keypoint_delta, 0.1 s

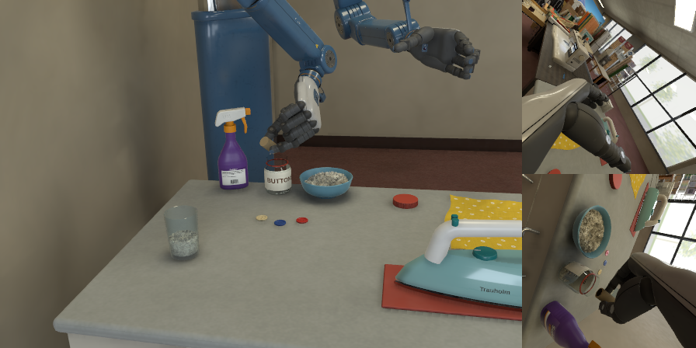R 7 447 1398, -81 53 -23, 43 29 -86, 9, tips 21 45 176, 22 86 178, 10 64 89, -15 60 80, -31 60 72. L 402 218 1349, -43 6 -90, -90 -6 43, 136, tips 21 15 175, 30 -148 177, 6 -149 178, -18 -150 173, -40 -147 146. Camera 1468, -2 36 93, 100 5 0

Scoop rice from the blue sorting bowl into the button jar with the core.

R500500499503503493496498507t503524492i504475491m500500500r500500500l501500500 L500500500499500500499499500
